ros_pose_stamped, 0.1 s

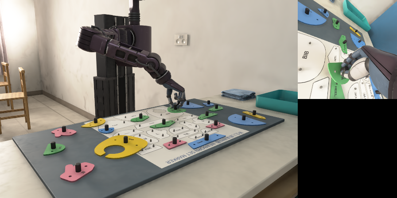R 474 -270 78, 0 0 -100, 70 71 1, 7, tips 13 29 104, 20 47 106, 5 49 105, -8 35 50, -18 33 46. Base. Camera 954 -1123 333, -57 79 -23, 81 58 0
pose: {position: {x: 0.4739, y: -0.2700, z: 0.0784}, orientation: {x: 0.381, y: 0.925, z: 0.003, w: 0.001}}
gripper: {position: 0.0070}
thumb: {thumb_x: 0.0127, thumb_y: 0.0286, thumb_z: 0.1044}
index: {index_x: 0.0202, index_y: 0.0472, index_z: 0.1057}
middle: {middle_x: 0.0050, middle_y: 0.0491, middle_z: 0.1050}
ring: {ring_x: -0.0080, ring_y: 0.0348, ring_z: 0.0501}
little: {little_x: -0.0183, little_y: 0.0333, little_z: 0.0460}
base: {forward: 0.0000, left: 0.0000, turn_left: 0.000}

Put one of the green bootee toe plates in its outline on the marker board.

pose: {position: {x: 0.4804, y: -0.2778, z: 0.0788}, orientation: {x: 0.464, y: 0.886, z: 0.003, w: 0.001}}
gripper: {position: 0.0000}
thumb: {thumb_x: 0.0130, thumb_y: 0.0343, thumb_z: 0.1028}
index: {index_x: 0.0200, index_y: 0.0441, index_z: 0.1047}
middle: {middle_x: 0.0049, middle_y: 0.0466, middle_z: 0.1040}
ring: {ring_x: -0.0080, ring_y: 0.0348, ring_z: 0.0498}
little: {little_x: -0.0178, little_y: 0.0333, little_z: 0.0468}
base: {forward: 0.0001, left: 0.0000, turn_left: 0.000}
